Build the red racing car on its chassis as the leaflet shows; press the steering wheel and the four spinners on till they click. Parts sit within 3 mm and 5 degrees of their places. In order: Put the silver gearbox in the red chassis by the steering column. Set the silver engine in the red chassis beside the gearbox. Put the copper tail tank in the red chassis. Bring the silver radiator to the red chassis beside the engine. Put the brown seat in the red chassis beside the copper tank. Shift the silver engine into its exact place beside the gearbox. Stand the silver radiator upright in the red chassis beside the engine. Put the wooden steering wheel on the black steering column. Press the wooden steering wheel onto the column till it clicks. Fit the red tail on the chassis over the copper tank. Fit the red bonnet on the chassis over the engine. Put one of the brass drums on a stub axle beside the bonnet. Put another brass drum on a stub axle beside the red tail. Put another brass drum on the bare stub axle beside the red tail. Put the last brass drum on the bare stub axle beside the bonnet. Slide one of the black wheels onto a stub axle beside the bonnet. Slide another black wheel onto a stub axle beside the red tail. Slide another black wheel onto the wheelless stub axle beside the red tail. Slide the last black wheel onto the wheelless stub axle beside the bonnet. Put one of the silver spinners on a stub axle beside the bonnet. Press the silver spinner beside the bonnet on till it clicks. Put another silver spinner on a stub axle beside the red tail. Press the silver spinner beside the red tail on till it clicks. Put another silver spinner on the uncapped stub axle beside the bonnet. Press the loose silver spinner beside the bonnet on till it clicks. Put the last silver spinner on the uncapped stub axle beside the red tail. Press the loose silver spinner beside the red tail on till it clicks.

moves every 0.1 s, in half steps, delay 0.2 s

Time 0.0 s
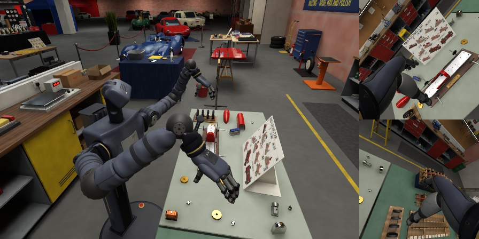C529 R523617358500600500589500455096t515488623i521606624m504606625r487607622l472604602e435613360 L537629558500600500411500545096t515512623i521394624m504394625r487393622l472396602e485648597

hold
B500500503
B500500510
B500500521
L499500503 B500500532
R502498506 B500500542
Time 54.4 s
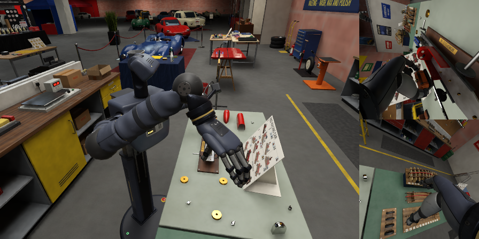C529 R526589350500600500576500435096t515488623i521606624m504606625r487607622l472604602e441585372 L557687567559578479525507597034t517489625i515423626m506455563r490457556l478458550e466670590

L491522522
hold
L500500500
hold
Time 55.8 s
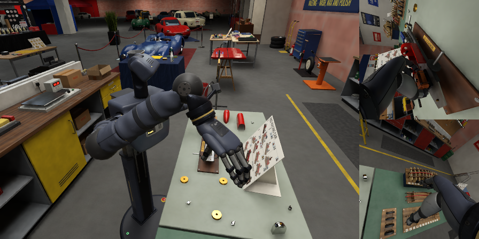C529 R526589350500600500576500435096t515488623i521606624m504606625r487607622l472604602e441586372 L554699576557582490519499598034t515489624i515423626m506455563r490457556l478458550e461673585

hold
hold
Lt501492500i501508499
Lt501500500i500501500
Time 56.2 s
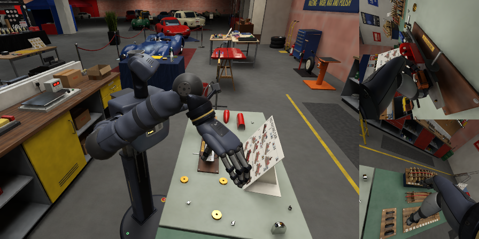C529 R526590350500600500576500435096t515488623i521606624m504606625r487607622l472604602e441586372 L554700576557582490518499598034t515489624i515423626m506455563r490457556l478458550e461674585

Lt500502500i500498500
Lt500502500i500497500
Lt499503500i500496500
Lt499506500i500492500m500501503r500501502l500501501
Lt499504500m500501507r500504504l500501503
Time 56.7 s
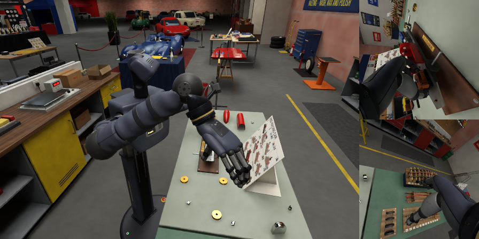C529 R526590350500600500576500435096t515488623i521606624m504606625r487607622l472604602e441586372 L554700576557582490519499598038t516491624i515421626m506455563r490457556l478458550e461674585

Lt499500500m500501509r500501505l501502506
L500494500t500498500r500501503l501501504
L500486500m500500505r500499505
L500476500l500500502
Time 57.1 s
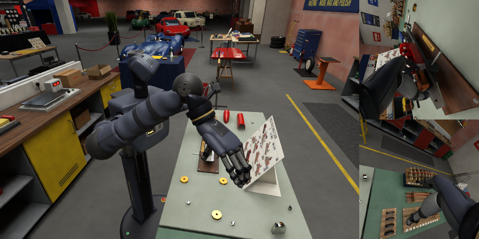C529 R526590350500600500576500435096t515488623i521606624m504606625r487607622l472604602e441586372 L554700576557582491519499598045t515495625i515414626m506457569r490460559l478460553e461674585

L500466500
L498454501499500498500r500500502
L498440501l500500502
L500446500
